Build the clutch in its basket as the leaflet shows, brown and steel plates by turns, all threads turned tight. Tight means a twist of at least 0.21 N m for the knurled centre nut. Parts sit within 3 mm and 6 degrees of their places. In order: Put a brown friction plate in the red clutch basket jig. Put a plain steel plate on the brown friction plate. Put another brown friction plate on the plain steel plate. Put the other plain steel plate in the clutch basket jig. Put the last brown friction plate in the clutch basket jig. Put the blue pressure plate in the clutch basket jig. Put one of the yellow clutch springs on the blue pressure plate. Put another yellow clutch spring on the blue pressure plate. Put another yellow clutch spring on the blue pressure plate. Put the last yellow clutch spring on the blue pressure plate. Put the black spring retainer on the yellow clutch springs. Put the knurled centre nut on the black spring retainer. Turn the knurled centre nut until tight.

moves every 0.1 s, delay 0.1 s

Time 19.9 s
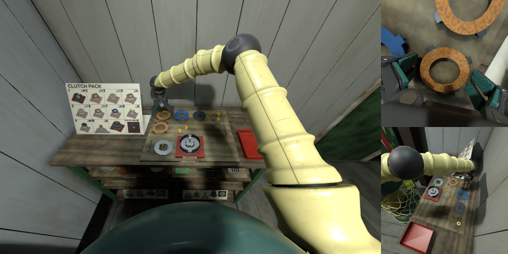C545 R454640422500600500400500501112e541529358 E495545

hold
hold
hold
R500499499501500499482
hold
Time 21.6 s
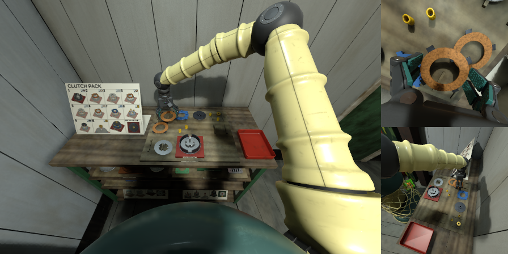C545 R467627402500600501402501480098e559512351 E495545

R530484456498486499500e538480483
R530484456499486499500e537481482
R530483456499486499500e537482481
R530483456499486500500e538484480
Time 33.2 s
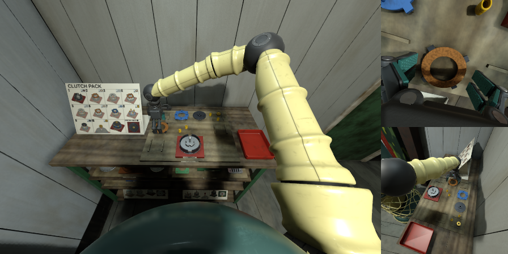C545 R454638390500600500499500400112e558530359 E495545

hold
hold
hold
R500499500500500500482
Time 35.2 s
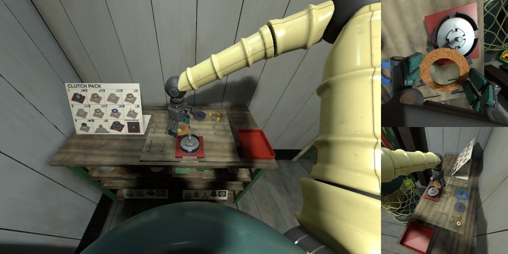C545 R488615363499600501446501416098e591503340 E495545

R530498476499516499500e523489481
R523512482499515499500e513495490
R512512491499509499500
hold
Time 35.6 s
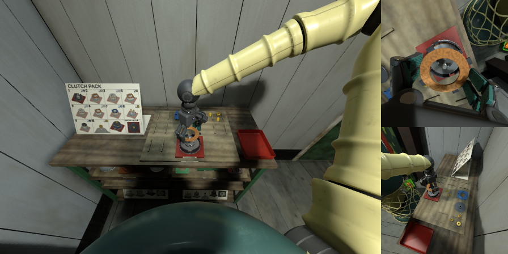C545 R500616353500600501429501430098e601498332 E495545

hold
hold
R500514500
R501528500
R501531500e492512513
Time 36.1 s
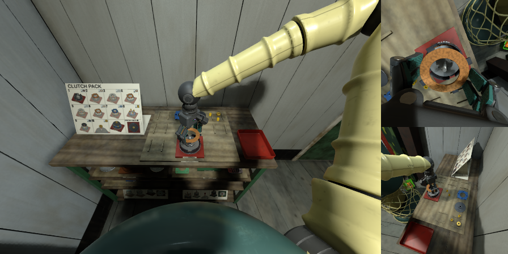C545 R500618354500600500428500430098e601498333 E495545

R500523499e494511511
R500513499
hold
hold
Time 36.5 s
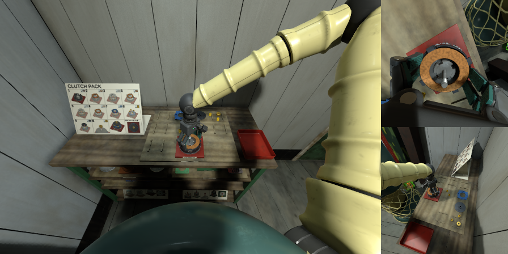C545 R501629353501600500428501430098e598503337 E495545

hold
R500500500500500500514
hold
hold
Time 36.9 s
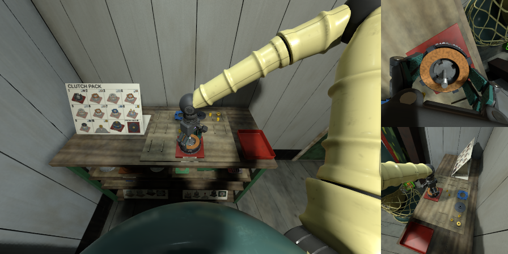C545 R501629353500600500428500430103e598503337 E495545

R499499500
R497497508500498500500
R495494522500494500500
R492495535500490500500e499512508
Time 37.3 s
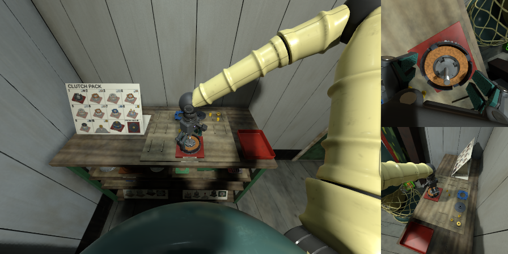C545 R500628356500600500430500428112e598503337 E495545

R490498544500487500500e497518513
R489500547500485500500e494520515
R489501549501485500500e491519516
R489502549501485500500e489520516
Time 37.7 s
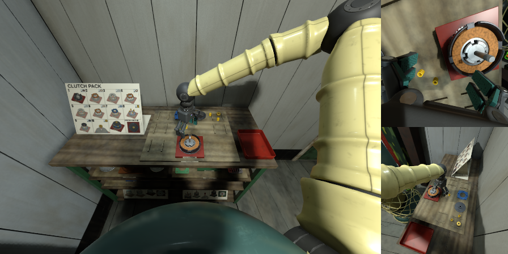C545 R496627375500600500446500416112e596509342 E495545

R489502548501484500500e488520515
R489503548501484500500e486520515
R488502549501484501500e485520515
R488502549501485501500e484521515
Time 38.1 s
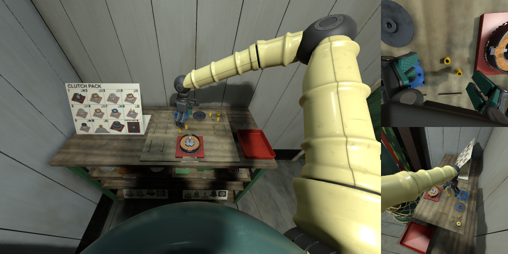C545 R491628396500600499467500406112e591519349 E495545

R489504548502485500500e482522514
R490506545502484500500e481522514
R491510540501484500500e481522513
R493509529501488500500e486517509
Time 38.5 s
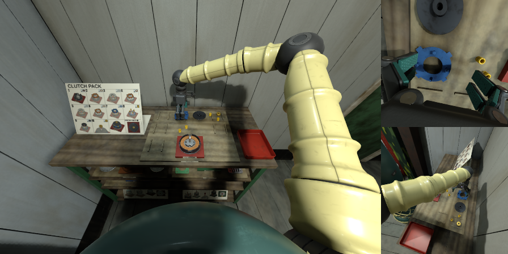C545 R487630416500600499490499400112e583529356 E495545

R496506513
hold
hold
R500499500501500500500
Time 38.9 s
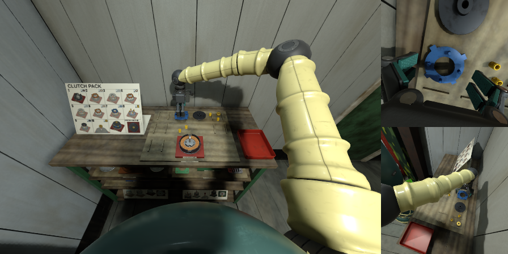C545 R486631421500600500498500400112e579533358 E495545

R500500500
R500501499
R499509499
R499518500
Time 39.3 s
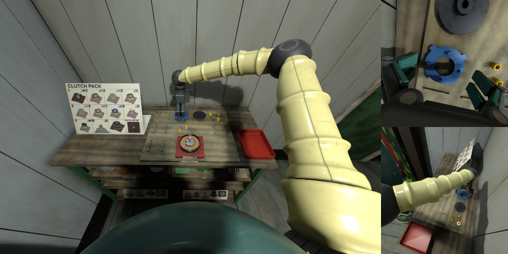C545 R486632421500600501498501400112e580533358 E495545

R499520500
R500516500
R500508499500499500500
R500503500
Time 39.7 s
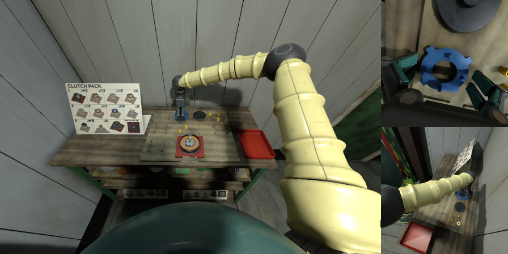C545 R486640421500600500498500400112e578536359 E495545

hold
hold
R500500499500500500482
Re502503501
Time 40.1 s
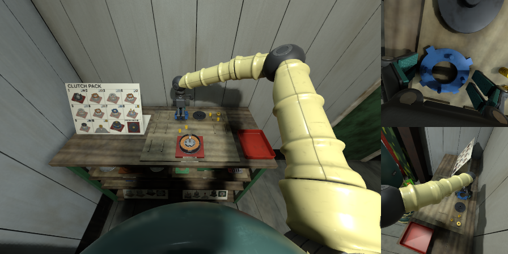C545 R486640421500600500499500400112e578536359 E495545

hold
R500500500
R500498498500501500500
R502490487500504500495
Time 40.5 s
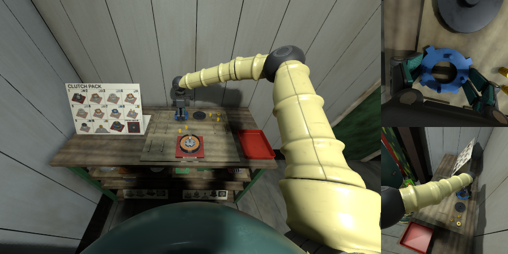C545 R486640421500600500499500400098e579537360 E495545

R506481474500508500500
R509476462500512500500e520473486
R510476454500514500500e522473484
R510478451499515500500e521471482
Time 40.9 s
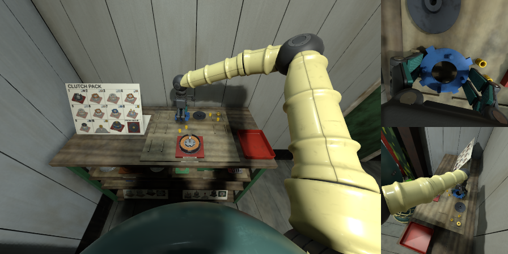C545 R488633409500600502485501401098e584529356 E495545

R510478450499516500500e519470481
R511478451499516500500e517471480
R511479451499516499500e516472479
R511479450498516499500e516473479
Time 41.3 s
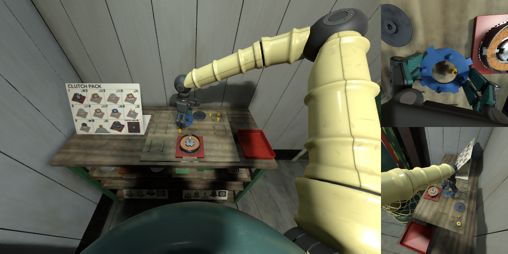C545 R493624388500600502462502408098e593516347 E495545

R510479450498516500500e515473478
R510480450499516500500e515473476
R511483451499516500500e513476477
R510493455499516499500e508481482
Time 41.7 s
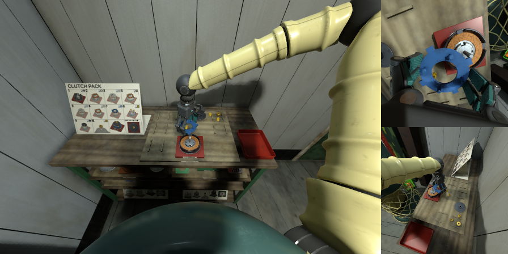C545 R498615366500600502441501419098e599504337 E495545

R508503463499515499500
R504506479499509500500
R501502493
hold
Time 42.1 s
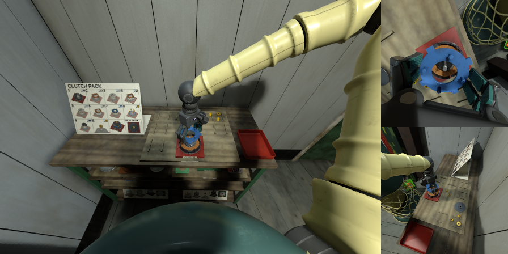C545 R501616354500600501428501430098e602497331 E495545

hold
R500508499
R500517499
R500523500
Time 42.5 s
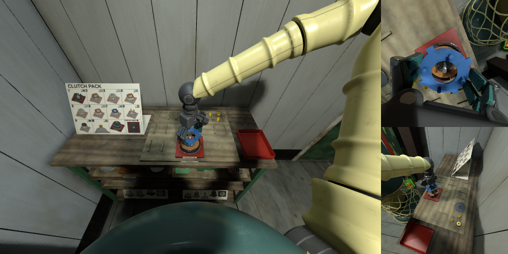C545 R501618353500600501428501430098e601498332 E495545

R500523500e493510511
R500519499e495510510
R500513499
R500506500
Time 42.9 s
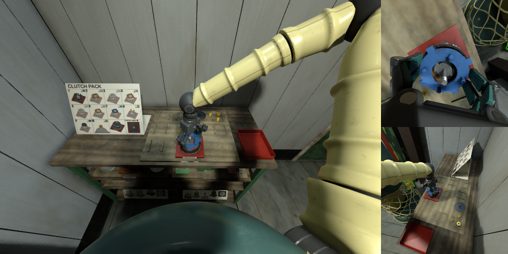C545 R501628353500600501428501430098e598502336 E495545

hold
hold
R500500500500500500510
hold
hold
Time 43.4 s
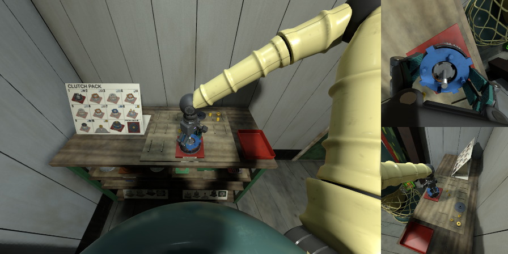C545 R501629353500600501428501430099e598502337 E495545

hold
R500497500
R502484503
R506471508e516492486
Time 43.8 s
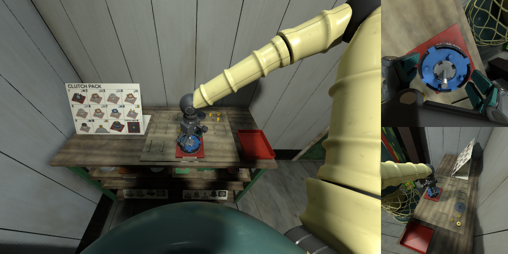C545 R501628353500600501428501430108e598502336 E495545

R515469519e524497485
R524479530e528504489
R529492538e526511494
R530501539e522515498
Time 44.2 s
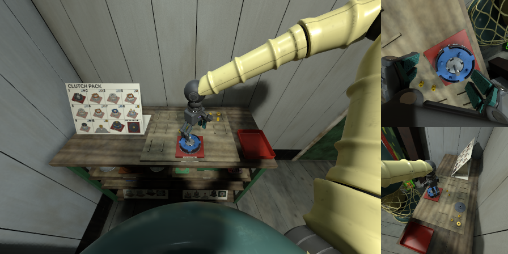C545 R507617361500600501428501430108e608501331 E495545

R530505539e519516500
R531507539e517515500
R531508540e515515501
R531508540e513516502
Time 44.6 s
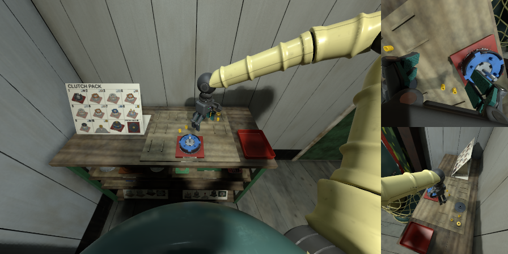C545 R520618378500600500428500430108e617507330 E495545

R530507539e511515502
R531508539e509515503
R530508539e507514504
R530509539e506515505
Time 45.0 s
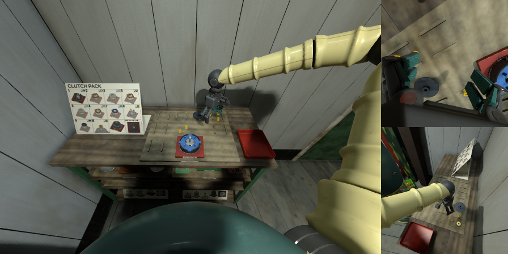C545 R534621395500600500428500430108e623514331 E495545

R527512535e504515506
R522514528e501514507
R512510516e499508505
Re499502502
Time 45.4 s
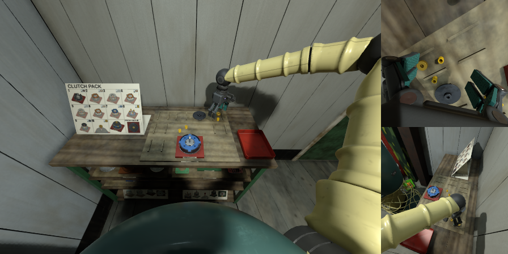C545 R546627410500600500428500430108e625521333 E495545

hold
hold
hold
hold
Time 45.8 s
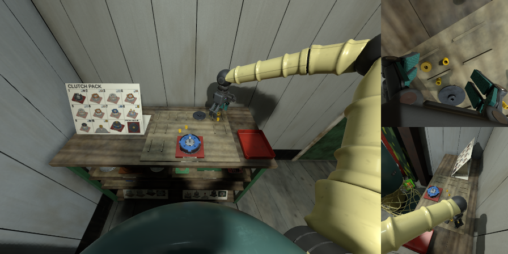C545 R547627412500600500428500430108e625522334 E495545

R502503496500500499460
R504506493500500499460
R503513495500500500460
R501518498500500500460
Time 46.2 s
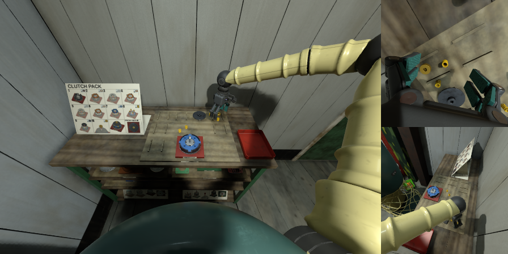C545 R548629410501600500428501430096e625521333 E495545

R499518500500500500460e500510505
R499513500500500500472
R500507499
hold
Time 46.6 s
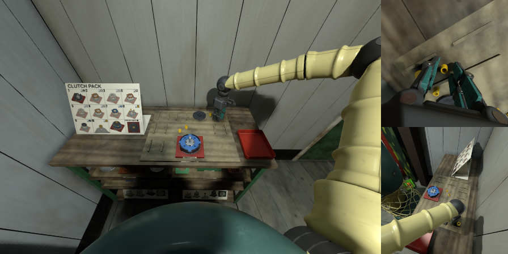C545 R548636410501600500428501430027e625525335 E495545

hold
hold
R500499500500500500481
hold
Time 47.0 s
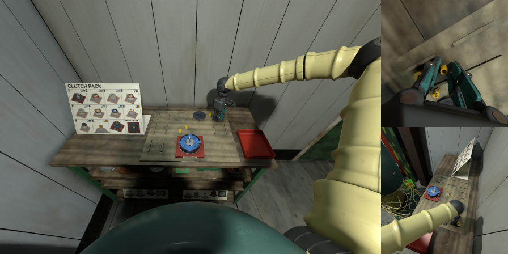C545 R548637410501600500428501430024e625525335 E495545

hold
R499500500
R498499499
R492493491500500500496
R485486481
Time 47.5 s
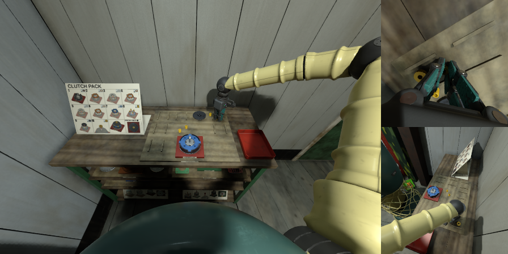C545 R548636410501600500428501430012e625525335 E495545

R477483472
R472485467e495485495
R471488465e494487497
R471488464e493486497
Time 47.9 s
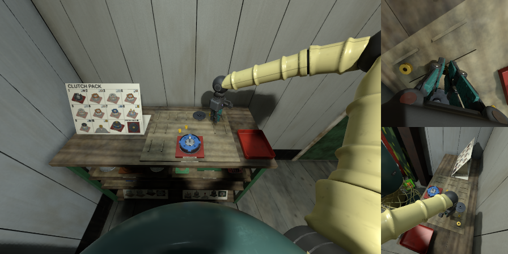C545 R539630399501600501428501430012e623518333 E495545

R471488464e490485497
R471488464e488485498
R470488464e487485499
R470488464e486484499
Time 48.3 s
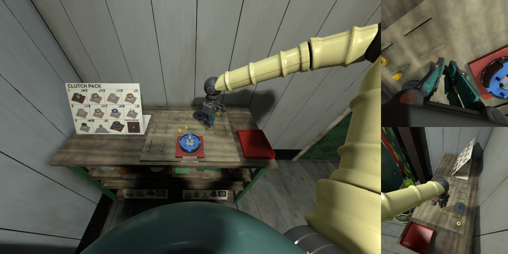C545 R526625383501600501428501431012e619512332 E495545

R470488464e484484499
R471489464e484485499
R473489467
R477491472
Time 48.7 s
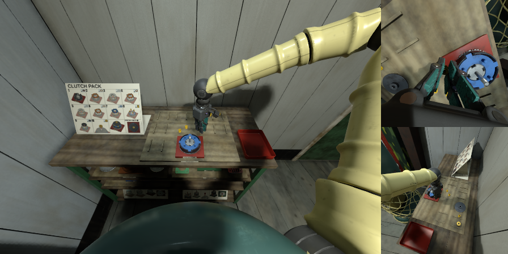C545 R514620368501600501428501430012e612504331 E495545

R486495483
hold
hold
hold
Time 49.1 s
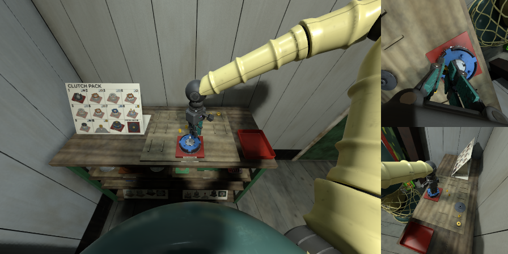C545 R507618360501600501428501430012e607500331 E495545

R499504500
R498508501
R499510501
R500509500
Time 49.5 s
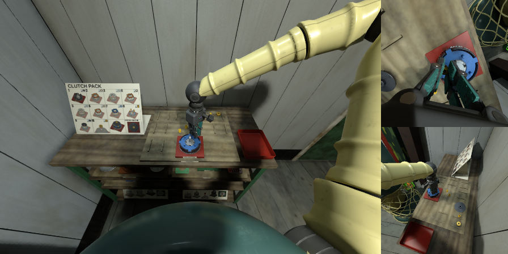C545 R507620360501600500428501430012e606501332 E495545

R500509499e501506505
R500508500
R500506501
R500502500
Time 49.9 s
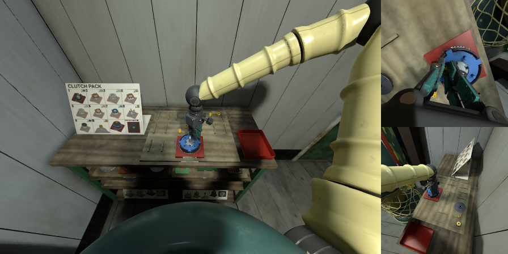C545 R507624360501600500428501430012e605503334 E495545

hold
hold
R500500500500500500516
hold
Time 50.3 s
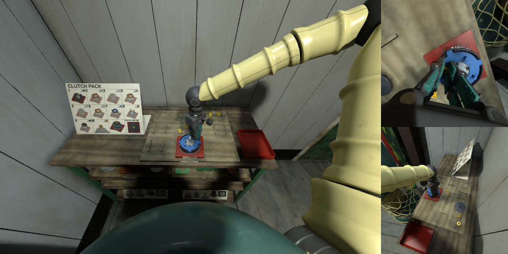C545 R507625360501600500428501430012e605503334 E495545

hold
hold
R500497500
R500483502500502500500
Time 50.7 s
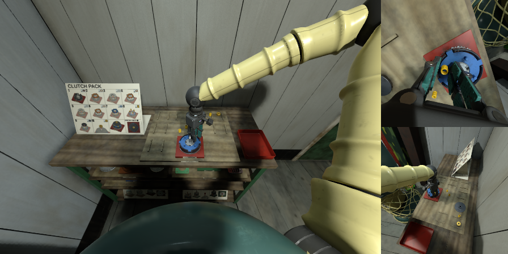C545 R507625360501600500428501430028e605503334 E495545

R502468506500504500500e510490487
R507465516500506500500
R512471528500507500500
R516488539500508500500e510505498
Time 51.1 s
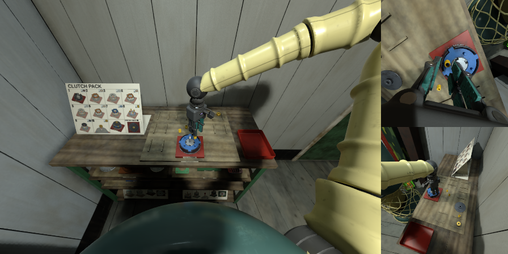C545 R509614364501600501425501434028e609500330 E495545

R519503544500508500500e507512505
R520512545500509500500e504515509
R520515545500509500500e501515510
R519516544500508500500e500515511
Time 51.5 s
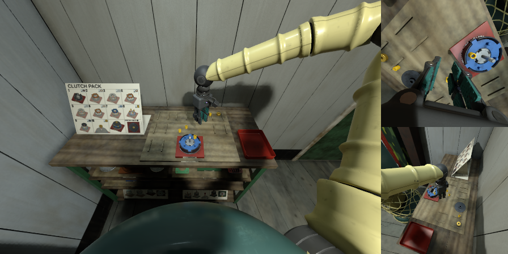C545 R516612381500600500417500444028e612504330 E495545

R519516544501508499500e499515512
R520515544501508499500e498515512
R520515544501509500500e497516512
R519516545501509500500e495516512
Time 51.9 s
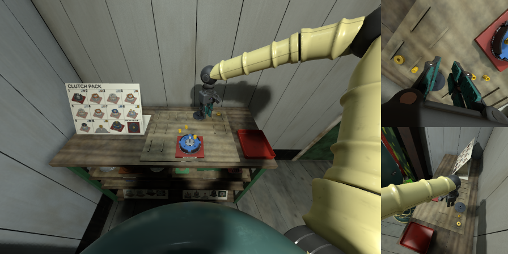C545 R525619400500600499411500455028e612511336 E495545

R519515544501508500500e494517513
R517515541501508500500e494517513
R515513535501508499500e493514511
R509507521501505499500
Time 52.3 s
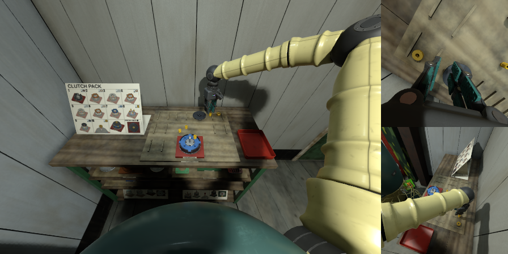C545 R534626419500600499406499467028e610519341 E495545

R502502507
hold
R499500499501500500500
R500502499501501500494
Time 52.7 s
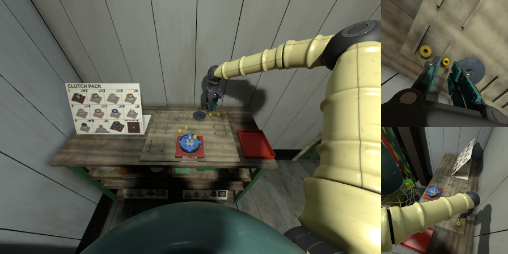C545 R536627425500600499404500471028e609521343 E495545

R500510496501503500500
R500517493500505500500
R499520494500506500500
R499518497500507500500
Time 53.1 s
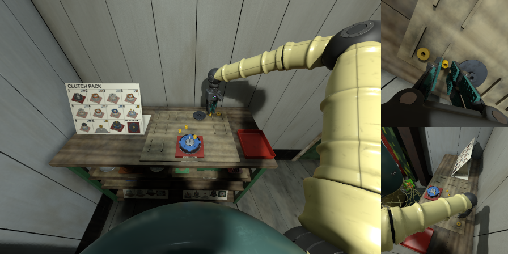C545 R536631423500600500403500475022e608521343 E495545

R500511499e499505503
Re502504501
hold
hold
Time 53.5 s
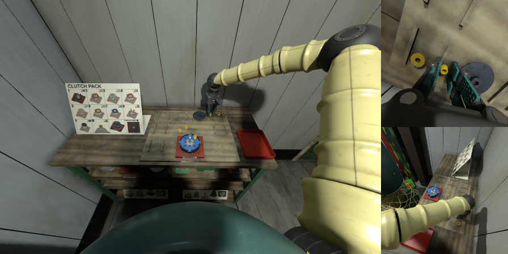C545 R536637422500600500402500481022e608523344 E495545

R500500499500500500487
hold
R500499500
hold
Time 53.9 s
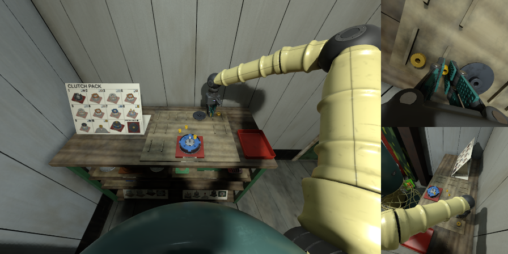C545 R536637422500600500402500481012e608523344 E495545

R498498498
R493489490500497500497
R486479479500494500497
R477478467500491500497e501482490
